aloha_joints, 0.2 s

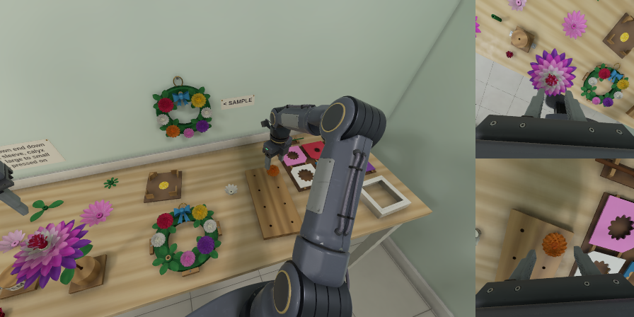R joints 32 38 9 77 -27 59 -22, 503 -453 86, 0 1 -100, 17 -99 -1, 67. L joints -20 14 -17 80 -16 88 15, 447 267 343, 0 0 -100, 20 -98 0, 36. Torso joints 507. Base. Camera 44 -39 722, 62 -33 -72, -47 -88 0
[-0.351, 0.236, -0.303, 1.395, -0.277, 1.544, 0.266, 0.33, 0.552, 0.668, 0.149, 1.337, -0.471, 1.035, -0.388, 0.61, 0.507, 0.000, 0.000, 0.000]

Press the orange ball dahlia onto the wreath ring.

[-0.351, 0.236, -0.303, 1.395, -0.278, 1.544, 0.266, 0.33, 0.552, 0.669, 0.146, 1.338, -0.474, 1.029, -0.386, 0.61, 0.507, 0.000, 0.000, 0.000]
